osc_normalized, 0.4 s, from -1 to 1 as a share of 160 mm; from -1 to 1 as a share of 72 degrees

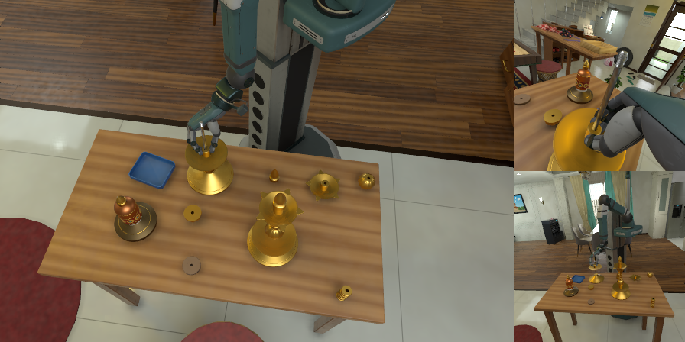R 53 -486 150, 34 -27 -90, -55 -83 4, 15, tips 16 29 124, 22 60 125, 4 58 125. Base. Camera 565 -776 1033, -35 35 -87, 67 74 2

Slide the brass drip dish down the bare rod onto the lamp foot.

[0.002, 0.006, -0.334, 0.000, 0.000, 0.000, 1.00, 0.000, 0.000, 0.000, 0.000, 0.000, 0.000, 0.000, 0.000, 0.000, 0.000, 0.000, 0.000]
